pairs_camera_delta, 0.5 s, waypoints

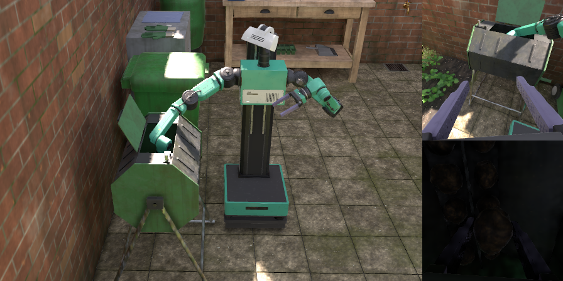R -295 190 2498, -23 76 61, -96 -29 1, 60. L 342 -159 2308, -86 51 1, -35 -60 72, 80. Camera 2020, 1 -86 -52

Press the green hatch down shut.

R: position x=+0 y=+1 z=+0 rotation rx=-0.1 ry=-0.1 rz=+0.2 grip=+20 | L: position x=+0 y=+0 z=+0 rotation rx=+0.0 ry=+0.0 rz=+0.1
